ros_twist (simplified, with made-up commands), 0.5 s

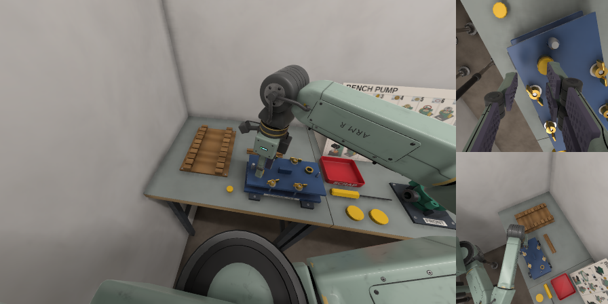R 528 -45 141, -1 0 -100, 93 -37 -1, 34. Base. Camera 237 13 518, 66 11 -74, 16 -99 0

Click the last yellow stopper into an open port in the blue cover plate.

twist: {linear: {x: 0.000, y: 0.000, z: 0.000}, angular: {x: 0.00, y: 0.00, z: 0.00}}
gripper: {position: 0.034}
cmd_vel: {linear: {x: -0.071, y: 0.000}, angular: {z: 0.000}}
